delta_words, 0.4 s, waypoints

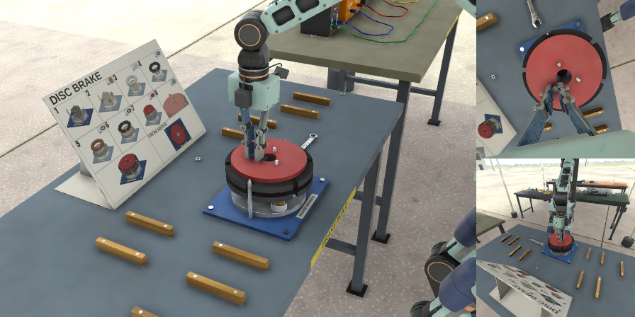R 21 621 1014, 0 100 0, 82 0 -57, 12. Base. Camera 758, -1 53 84, 100 3 0

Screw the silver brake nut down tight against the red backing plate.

R left 1 up 2 away 3 tipaway 1 ccw 11 open 15 B500500500
